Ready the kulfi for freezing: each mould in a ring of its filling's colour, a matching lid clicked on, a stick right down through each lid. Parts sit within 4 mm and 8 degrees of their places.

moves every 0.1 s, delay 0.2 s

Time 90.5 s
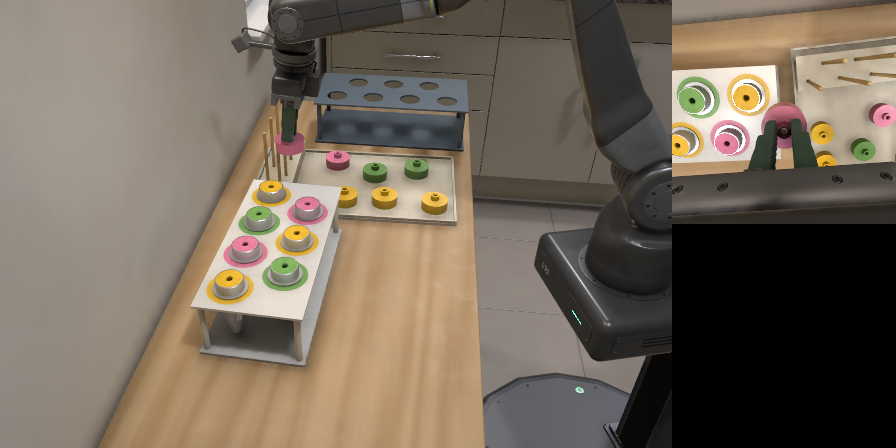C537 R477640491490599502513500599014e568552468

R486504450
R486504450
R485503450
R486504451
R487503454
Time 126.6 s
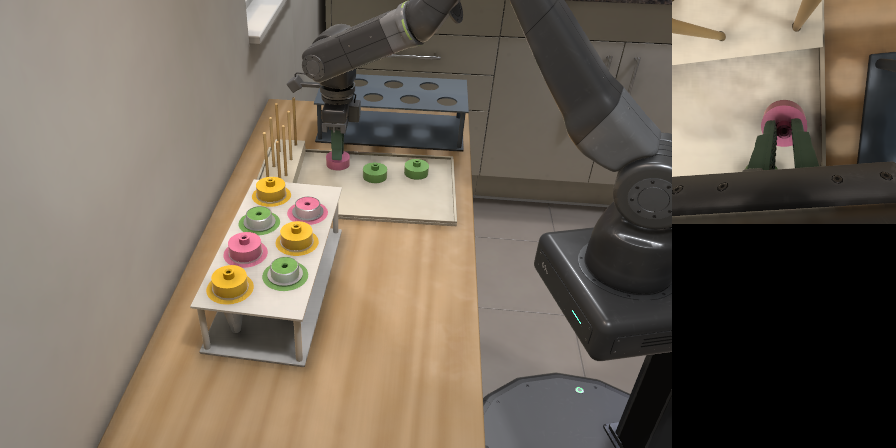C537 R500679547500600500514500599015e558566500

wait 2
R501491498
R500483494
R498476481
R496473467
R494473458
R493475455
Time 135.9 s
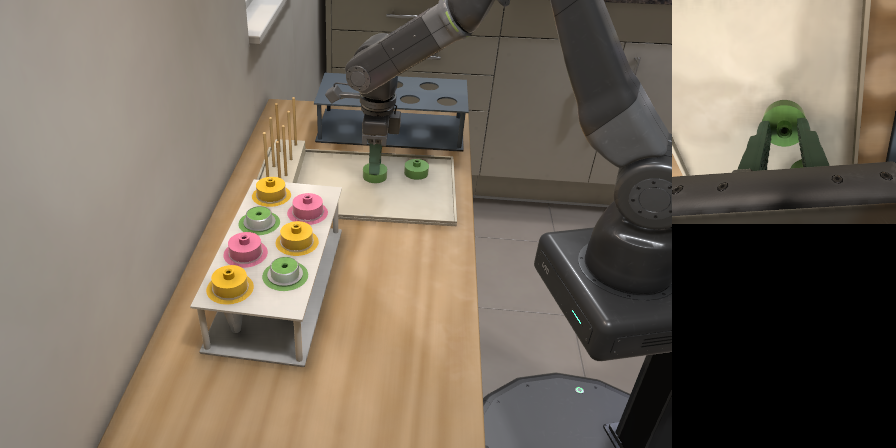C537 R519679534499600500514500599028e570555493

hold
hold
hold
hold
hold
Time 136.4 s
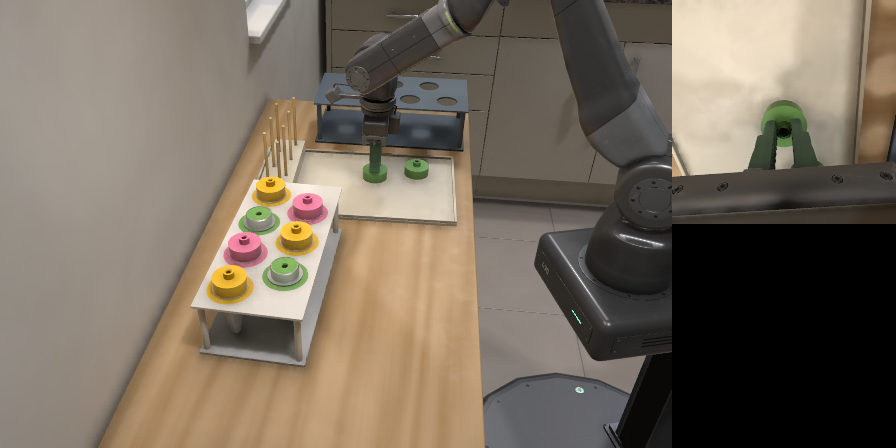C537 R519679534500600500514500599015e570555493

hold
R501491498
R499482495
R495474483
R491470471
R488469463
R487470459
R486470458
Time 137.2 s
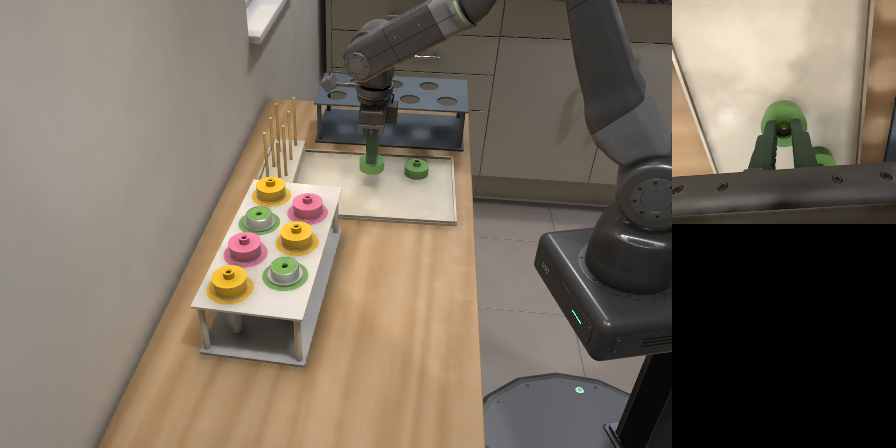C537 R516668526500600500514500599015e576549484

R486471458
R486472458
R486474457
R485478455
R485483453
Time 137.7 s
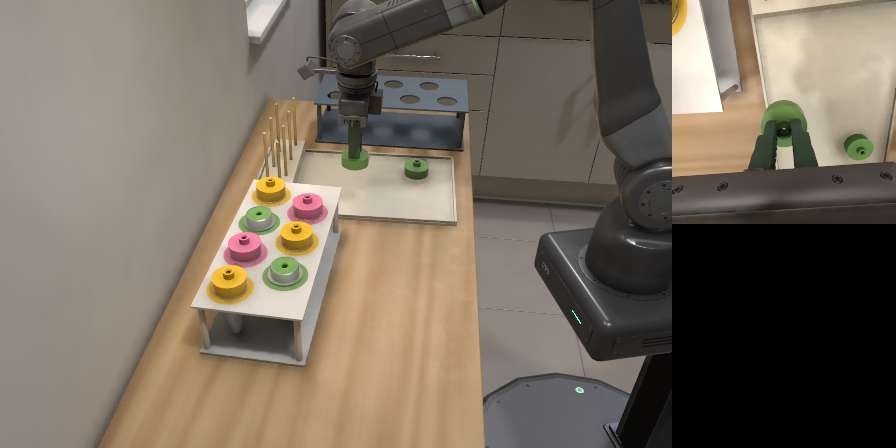C537 R506652503500600500514500599015e581545473

R484488452
R484492451
R484496451
R483498451
R483499451
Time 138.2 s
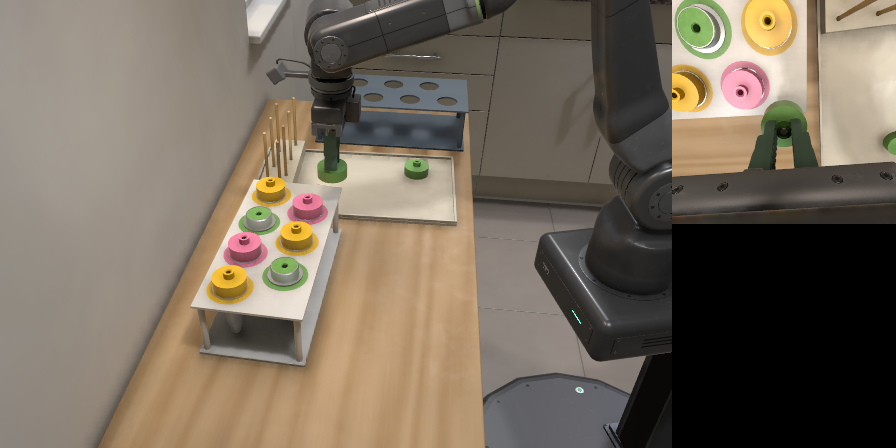C537 R496645477500600500514500599015e578546463

R483499451
R484499451
R484499451
R484500452
R485500456
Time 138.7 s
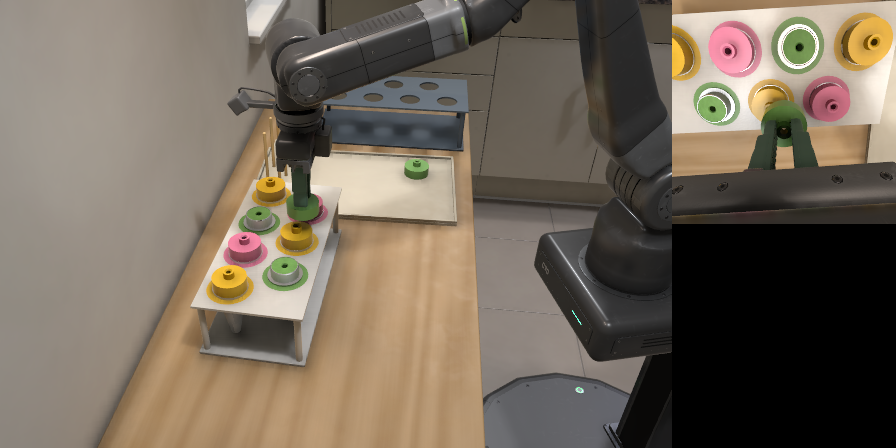C537 R484644450500600500514500599015e570552452

R489499467
R493499480
R498499491
hold
hold
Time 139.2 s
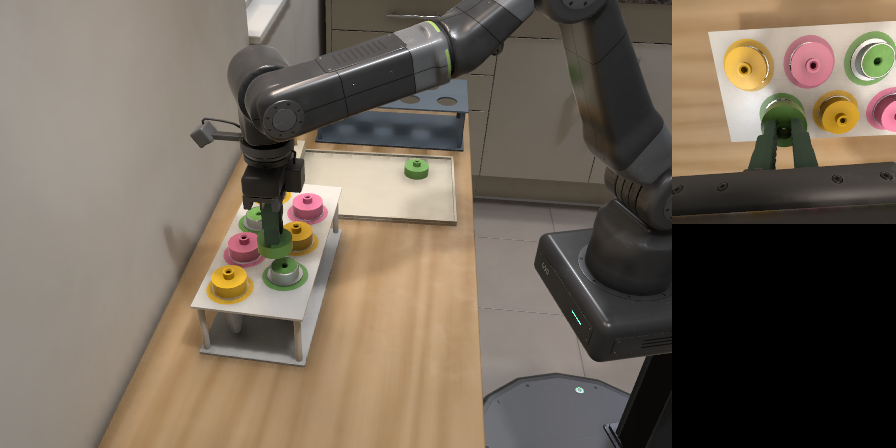C537 R477645432500600500514500599015e565557445

hold
hold
hold
R501499501
R501499502
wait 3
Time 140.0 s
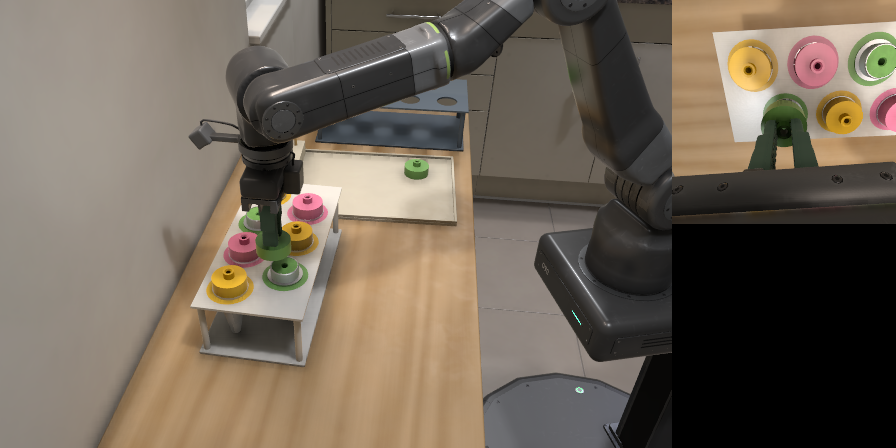C537 R477644432500600500514500599015e565557445

R505503501
R510508501
R510511500
R506514499
R503516500
R502515501
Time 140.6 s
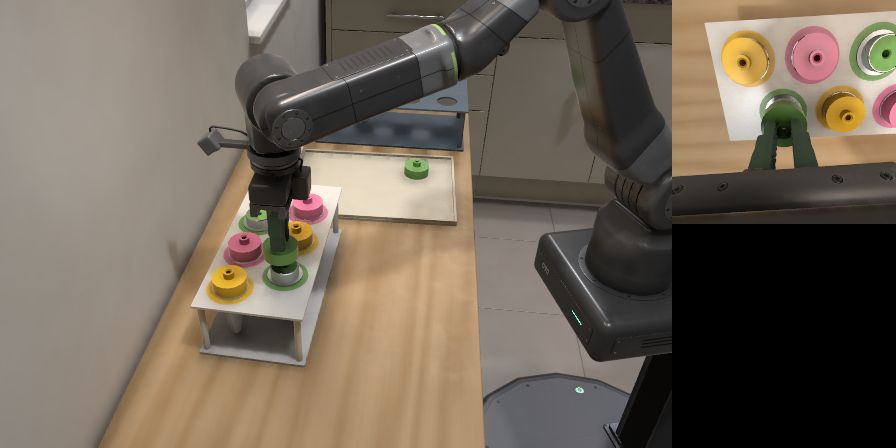C537 R480650432499600500514500599015e566556445

R501511501
R501507500500500500514
R501504500
hold
hold
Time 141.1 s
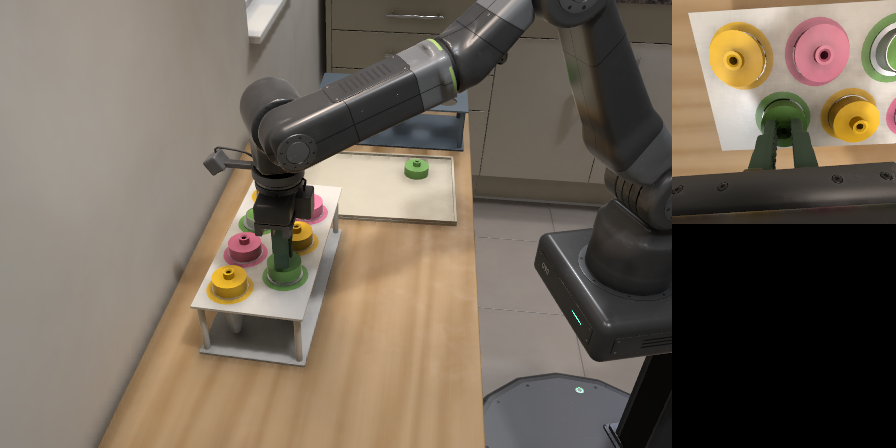C537 R480655432500600500514500599015e564557444

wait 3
R501501501
R501503501
R501505501
R501507500
R501509500
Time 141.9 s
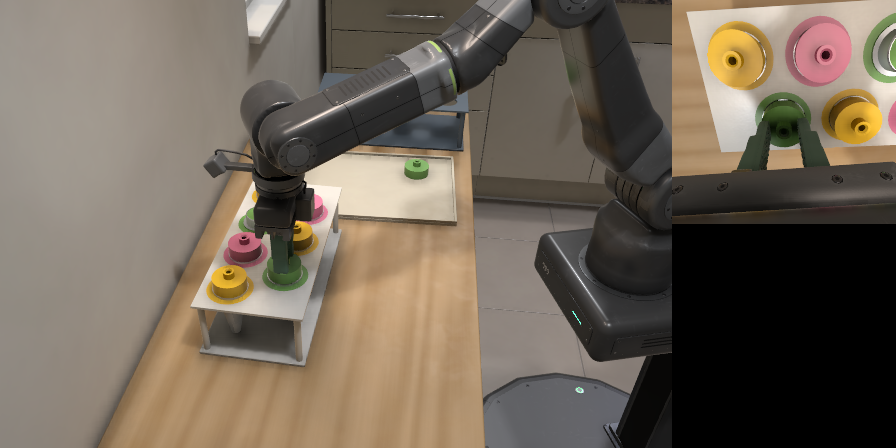C537 R481655432499600500514500599029e564557444

R501511500
R501513501
R501514501
hold
hold
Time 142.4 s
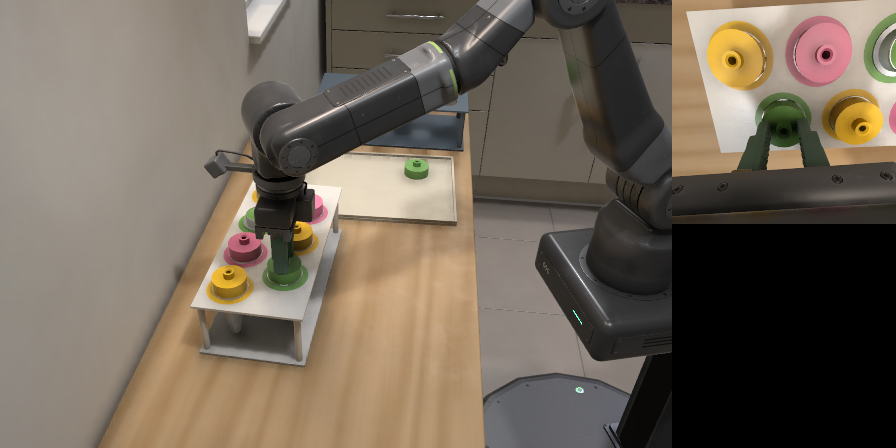C537 R481656432499600500514500599029e564558444

R501506501
R501497501
R503485506
R507476513
R515482527
R521493539
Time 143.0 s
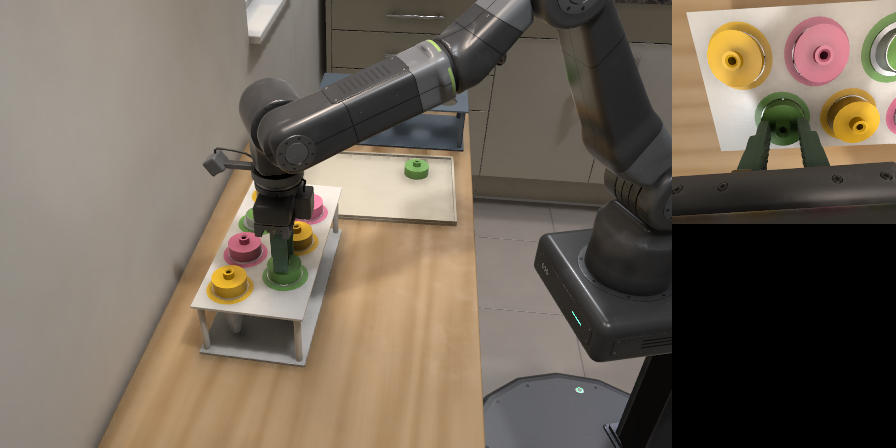C537 R482651435500600500514500599029e567555446

R524500546
R525503548
R525506548
R524508547
R524509547
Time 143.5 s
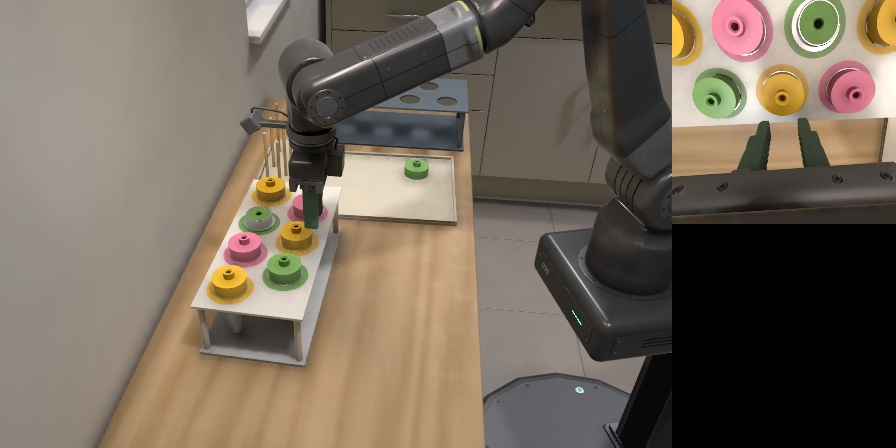C537 R494650456499600500514500599029e577547457

R524510547
R525511546
R525512546
R524512546
R524512546
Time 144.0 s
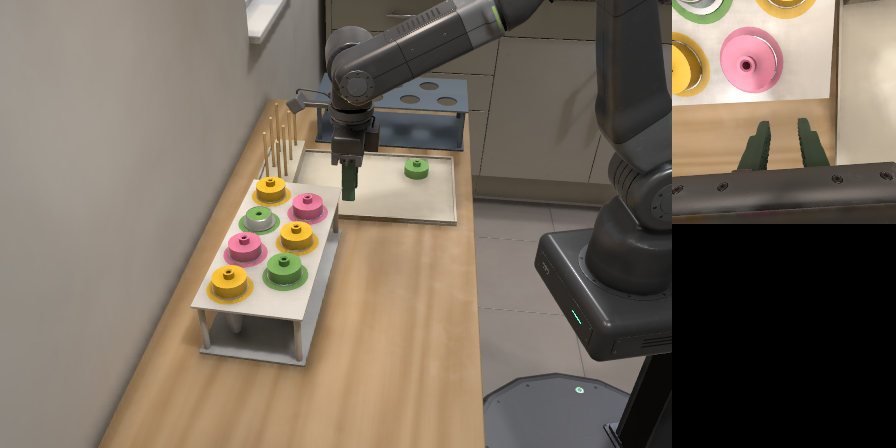C537 R508656481500600499514501599029e583544467

R524512546
R524512546
R524512546
R524513546
R524513546
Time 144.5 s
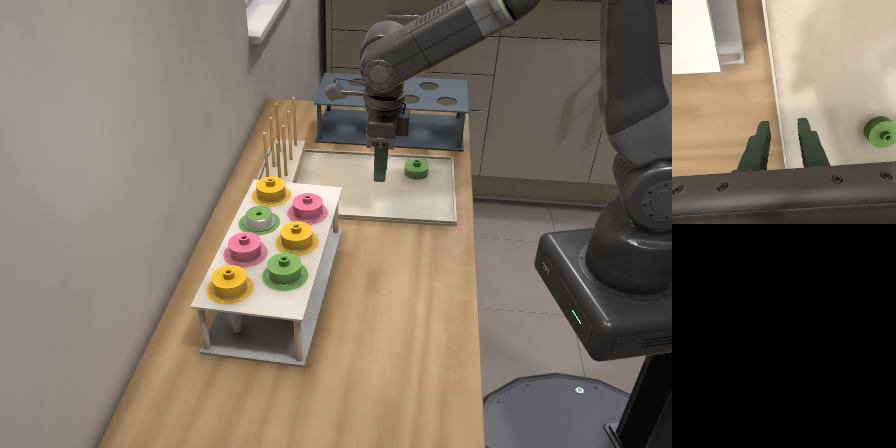C537 R524664509499600499514501599029e585543477

R524512545
R524511544
R522511542
R517509531
R510505519
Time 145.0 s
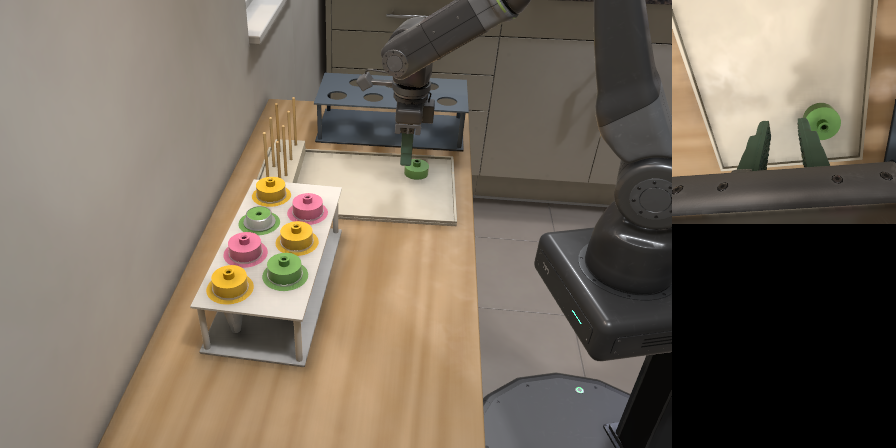C537 R537670531500600499514501599029e585546489

R505501509
hold
hold
hold
hold
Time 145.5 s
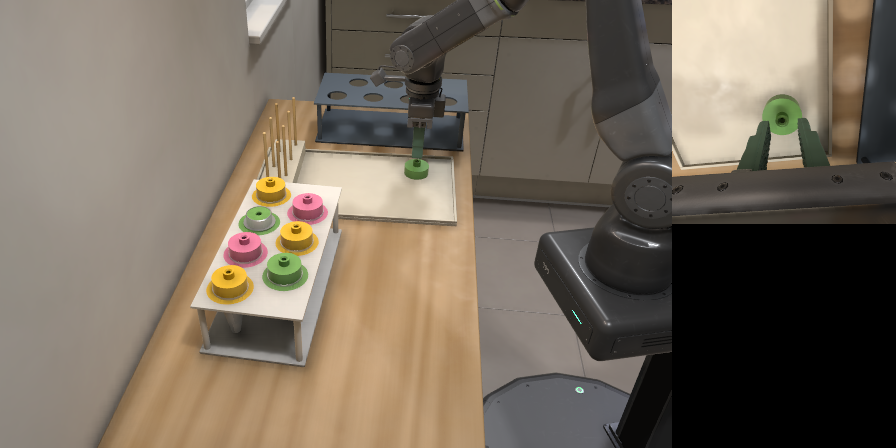C537 R541672538500600500514500599029e585546492

hold
R501500497
hold
R500499498
R500499499
hold
R501500499
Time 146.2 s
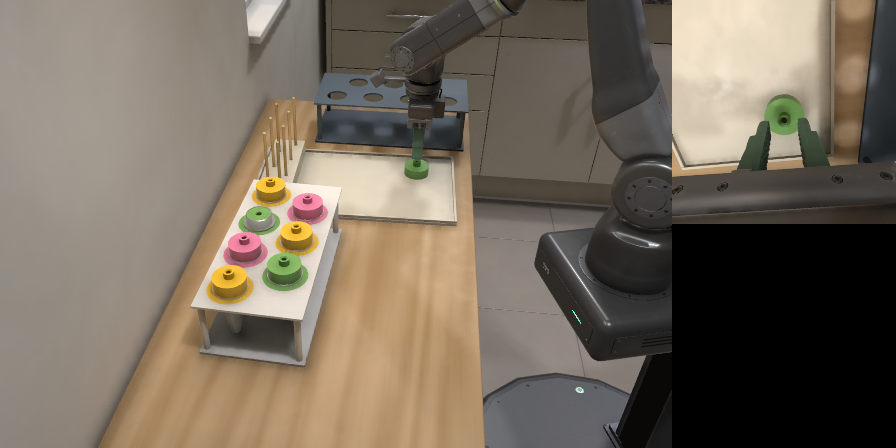C537 R540672538500600500514500599029e585546492

R501505499
R501510499
R501512500
R501512500
R501509499
R500505499
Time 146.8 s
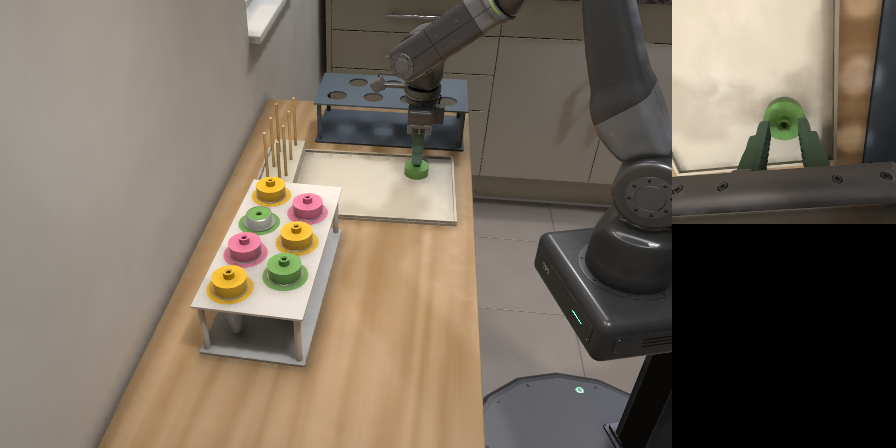C537 R541677538500600500514500599029e581548494

R501502499
hold
hold
R501499499500500500472
hold
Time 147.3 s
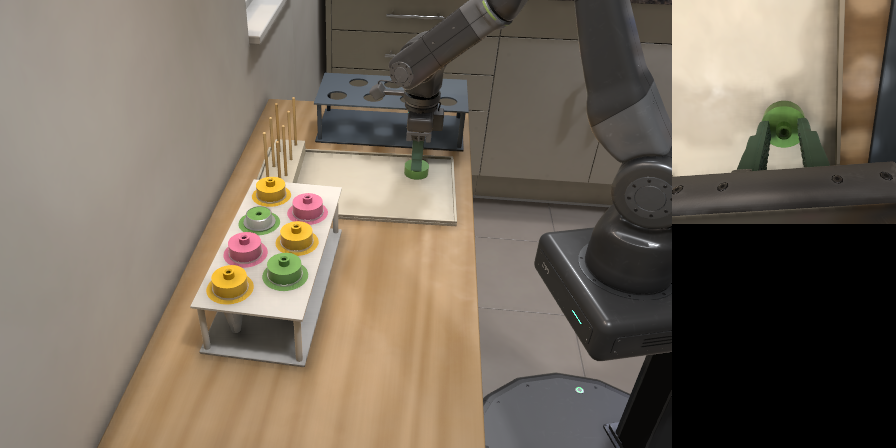C537 R541679538500600500514500599029e580549494

hold
hold
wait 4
R499491498
R496483495
R487478484
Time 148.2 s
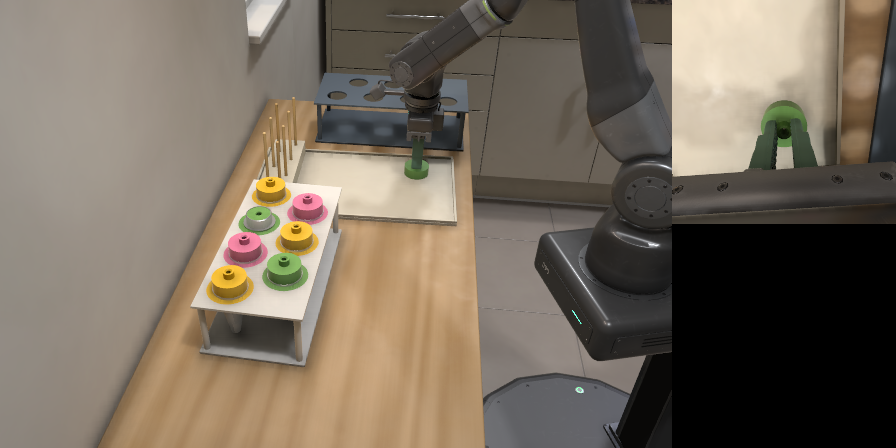C537 R540677537500600500514500599014e581549494

R476477473
R469477466
R467479463
R466479463
R466479463
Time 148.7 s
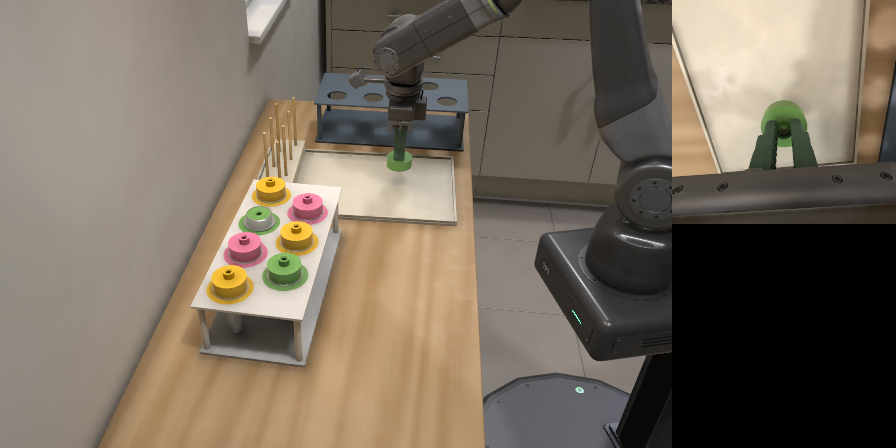C537 R526666524500600500514500599014e583546484

R466480463
R466480463
R466480463
R466480463
R466480463
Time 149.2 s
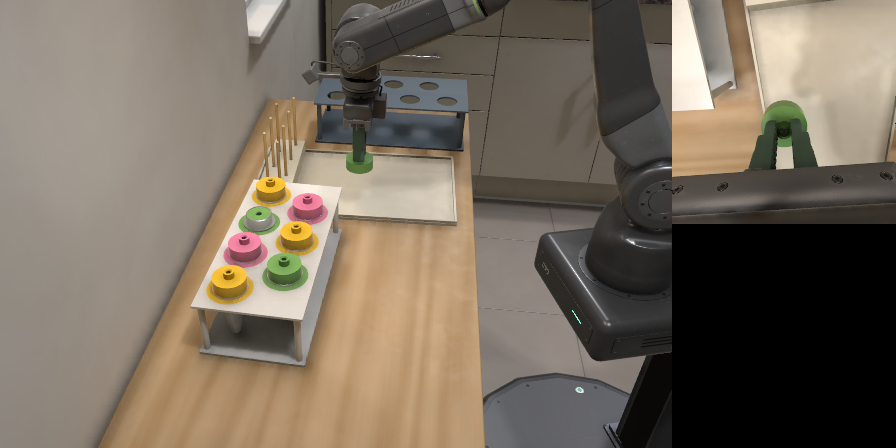C537 R504654503500600500514500599014e578546475

R467481463
R466483463
R465486463
R465490462
R465493461
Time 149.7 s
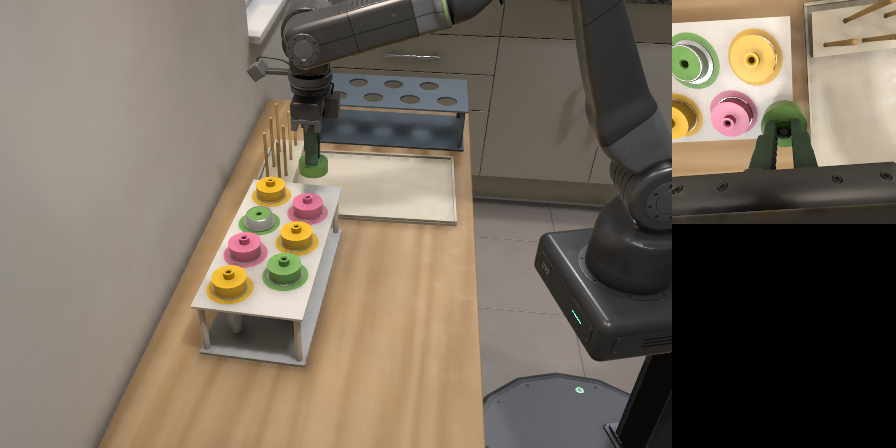C537 R485645485500600500514500599014e569551467

R465497462
R467500464
R475501473
R485501483
R494500492
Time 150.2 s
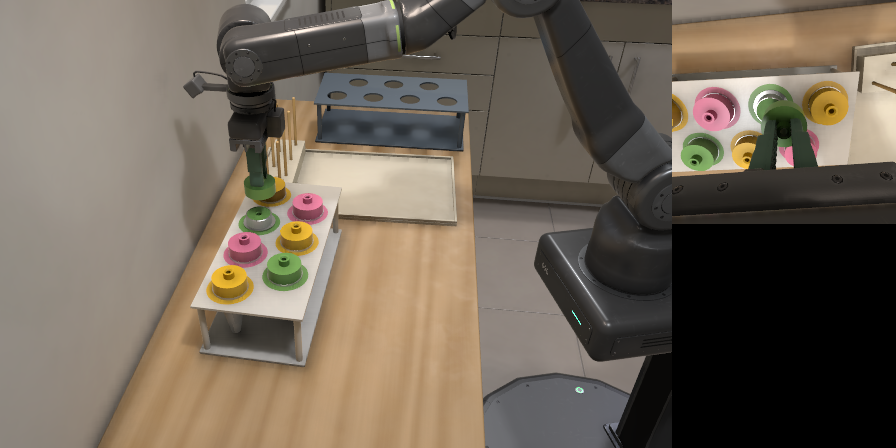C537 R466644467500600500514500599014e556561459

hold
hold
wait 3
R501499501
hold
R501499501
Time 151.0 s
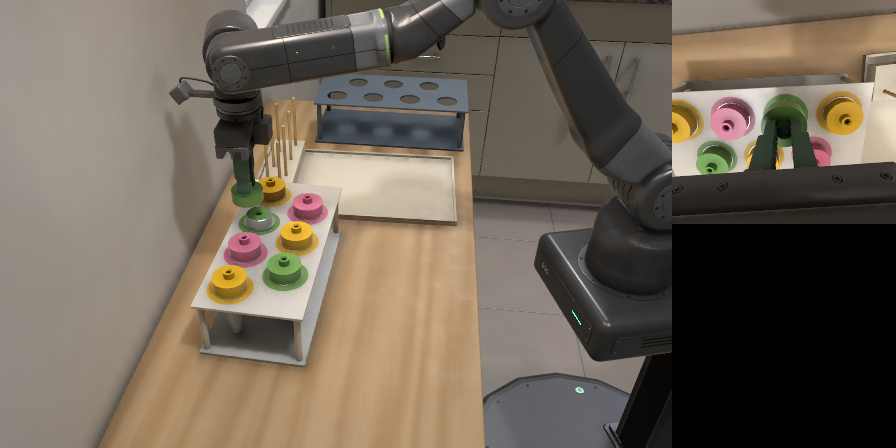C537 R464645465500600500514500599014e554563458

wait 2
R507503500
R511507499
R511511499
R507514500
R504516500
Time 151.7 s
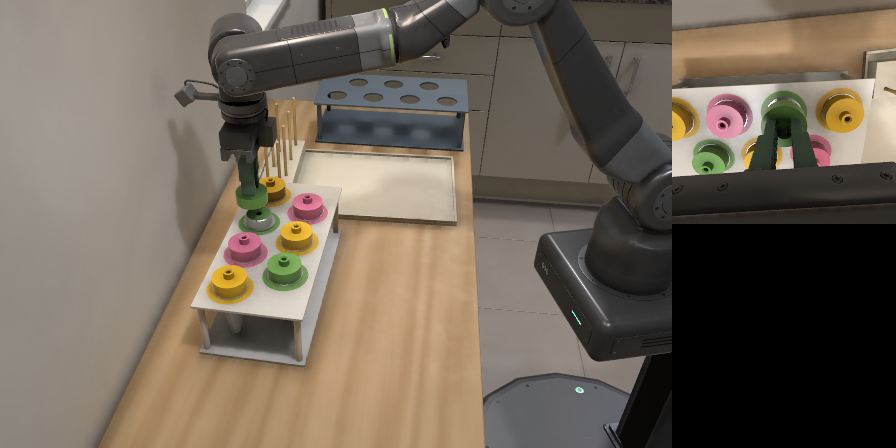C537 R467648465500600500514500599014e556561458

R502515500
R501511500
R501508500500499500514
hold
R501500500
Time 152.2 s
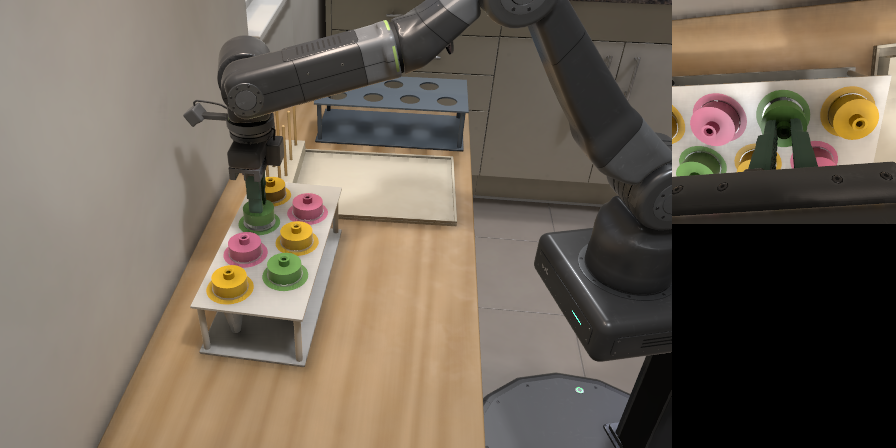C537 R468655465500600500513500599014e555562458

hold
hold
hold
hold
R501501500
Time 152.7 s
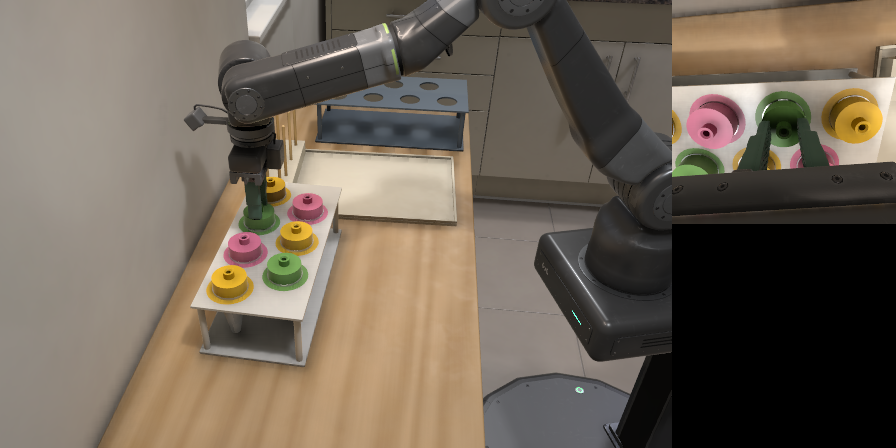C537 R468655465500600500513500599028e554563458

R501503500
R501505500
R501507500
R501509500
R501511500
R501513500
R501514500
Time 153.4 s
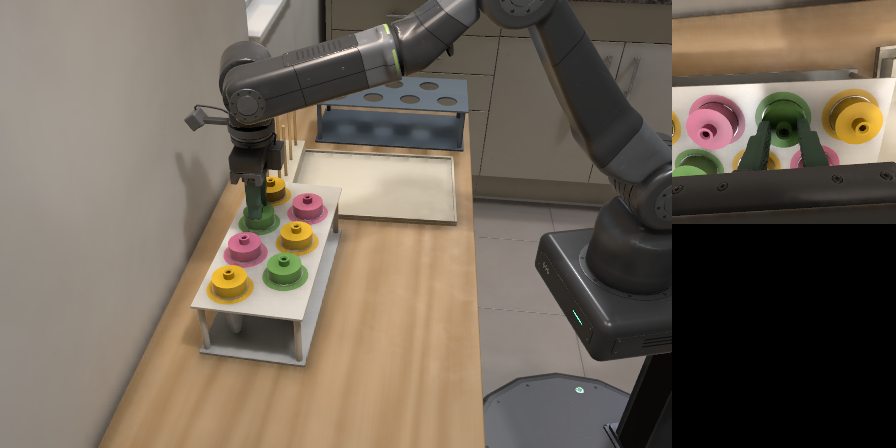C537 R468656465499600500513500599028e554563458

hold
hold
R501507500
R501499500
R501485502
R502471506500500500496
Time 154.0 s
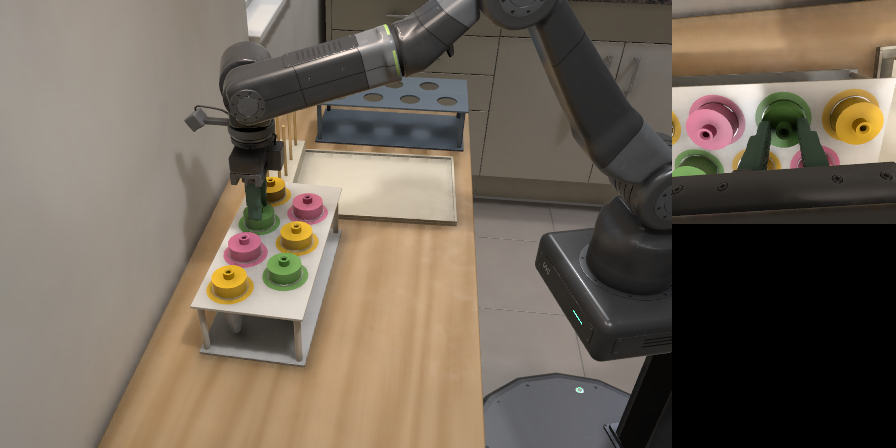C537 R468656465500600500513500599028e554563458

R504473518
R504484532
R503493543
R504496548
R505497549
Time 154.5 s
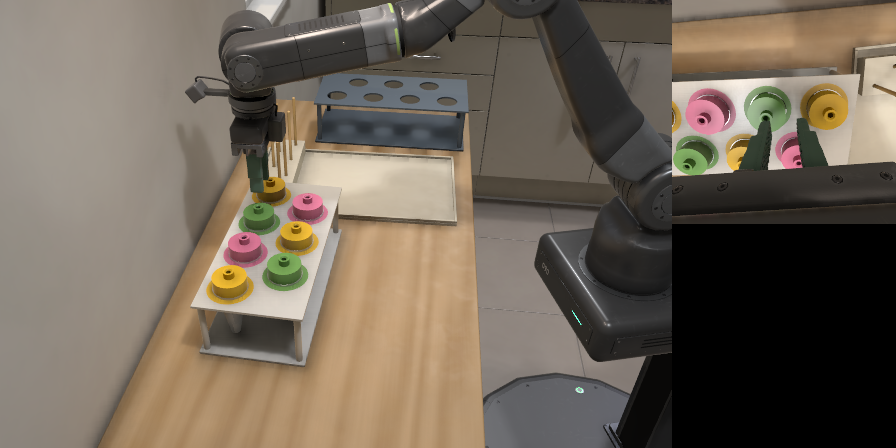C537 R469646475500600500513500599024e557560464

R504497549
R504498547
R504498543
R503498532
R502498520
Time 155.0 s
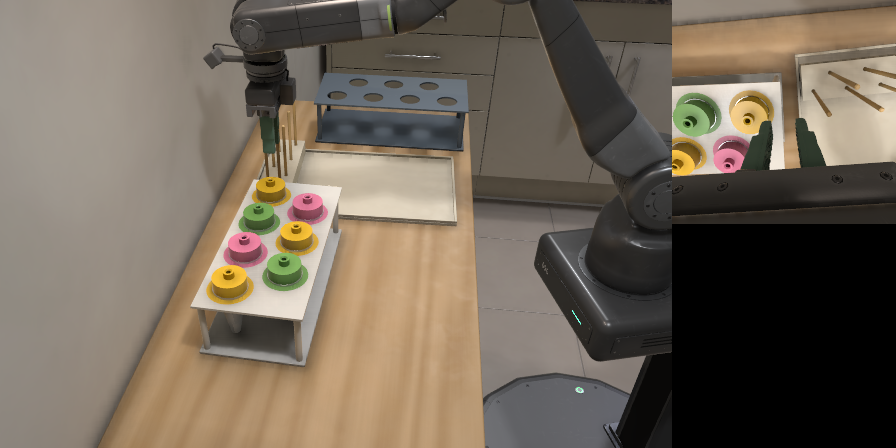C537 R472645501500600499513501599024e557560476

R502499508
R502499501
hold
hold
hold
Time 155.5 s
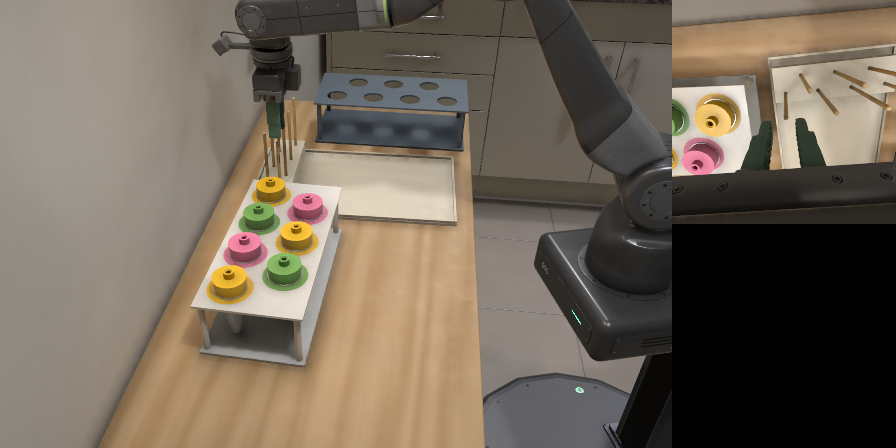C537 R473644509500600500513500599024e557561478

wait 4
R501507500
R500516501500501501500
R500520501
R501519501
R501514500
R500508500
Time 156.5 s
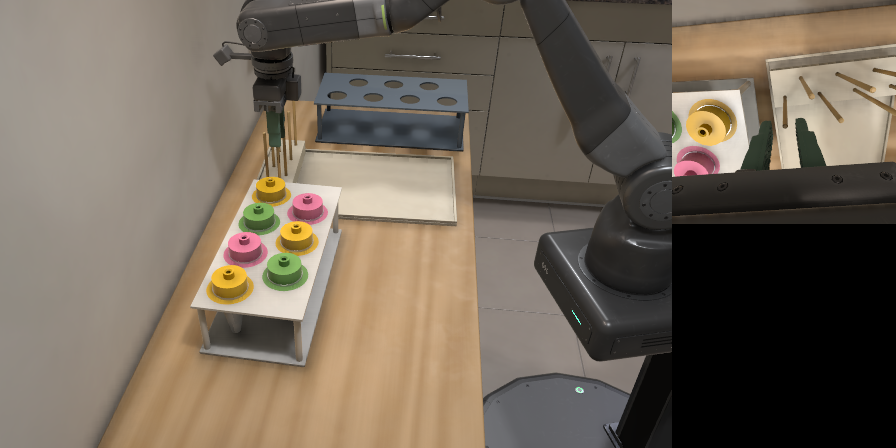C537 R473651510500600500514500599024e555562479

R501503499
hold
hold
R501499500500500500476
hold
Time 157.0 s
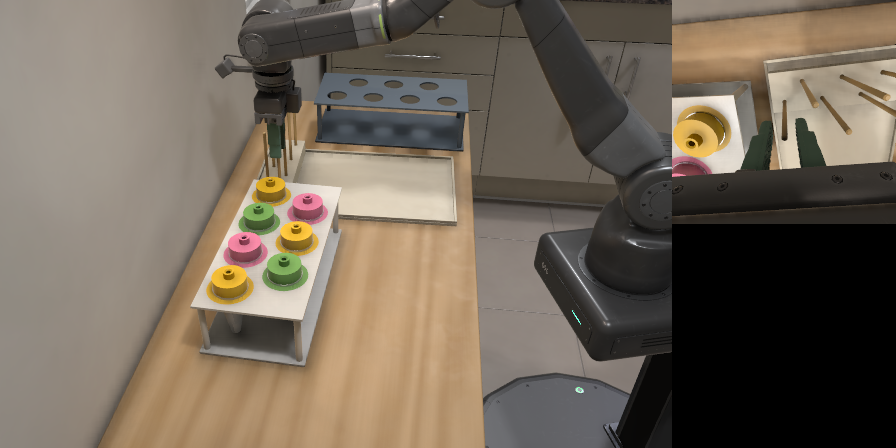C537 R473655510500600500514500599024e554563479

hold
hold
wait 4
R501491499
R501481499
R502468498
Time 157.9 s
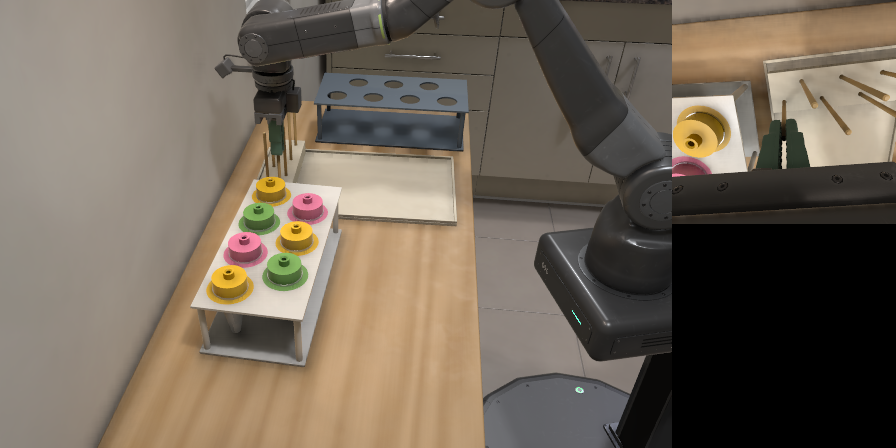C537 R473655510500600500514500599005e555563479

R501457495
R500453486
R499455477
R498459468
R497463463
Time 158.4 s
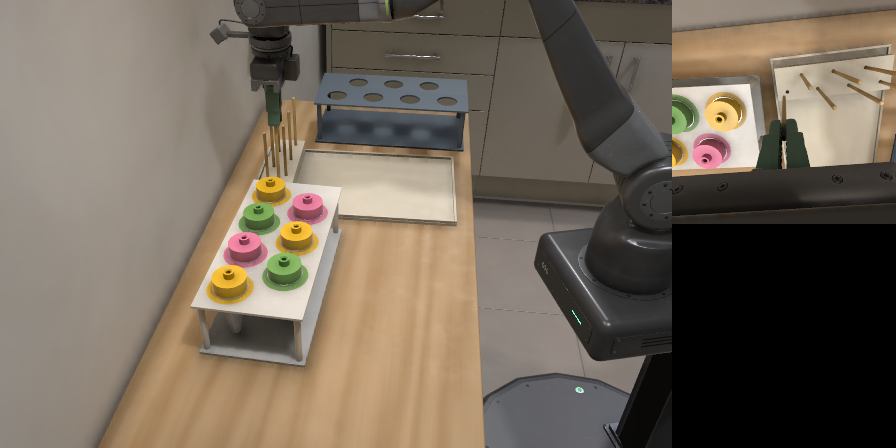C537 R472632504499600500514500599005e560558476

R497470458
R497477454
R496485451
R496492450
R496498449
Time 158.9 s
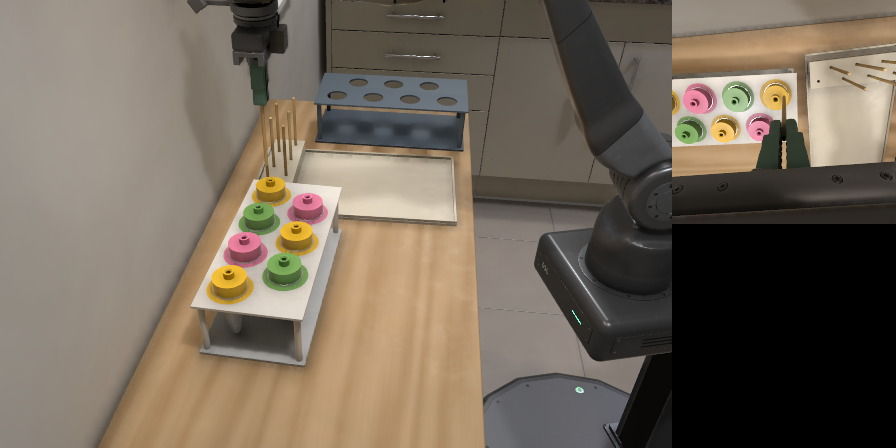C537 R469618484500600500514500599005e560557466

R496501448
R495502448
R495503449
R496503449
R496503449
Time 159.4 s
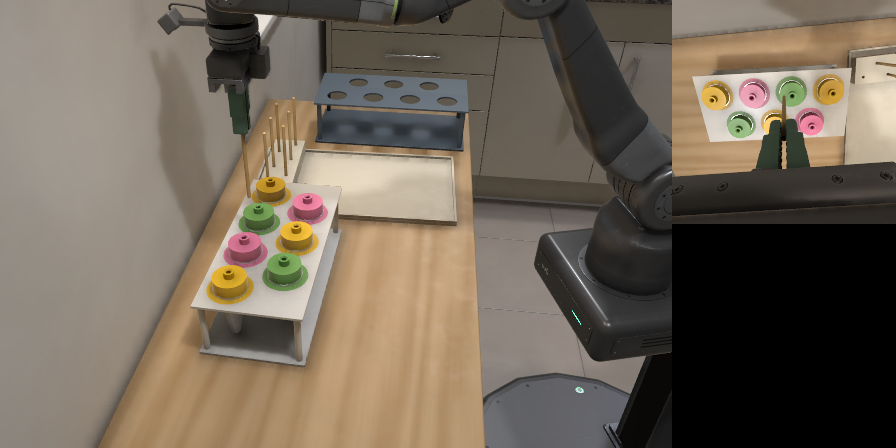C537 R464617455500600500514500599005e557561453

R496503451
R496503455
R497501466
R499501479
R500500491
